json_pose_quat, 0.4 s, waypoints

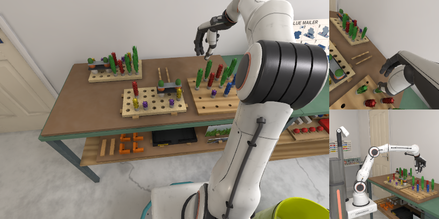R 710 -118 223, -1 0 -100, 94 35 0, 29, tips 21 41 177, 34 92 178, 8 92 178, -14 57 94, -30 56 84. Base. Camera 19 148 629, 65 -6 -76, -10 -100 0
{"arm": {"position": [0.710, -0.118, 0.223], "rotation": [0.003, -0.569, -0.822, 0.000], "gripper": 0.029, "thumb": [0.021, 0.041, 0.177], "index": [0.034, 0.092, 0.178], "middle": [0.008, 0.092, 0.178], "ring": [-0.014, 0.057, 0.094], "little": [-0.030, 0.056, 0.084]}, "base": [0.000, 0.000, 0.000]}

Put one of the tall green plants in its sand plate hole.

{"arm": {"position": [0.723, -0.169, 0.217], "rotation": [0.001, -0.570, -0.822, 0.002], "ring": [-0.014, 0.057, 0.093]}}
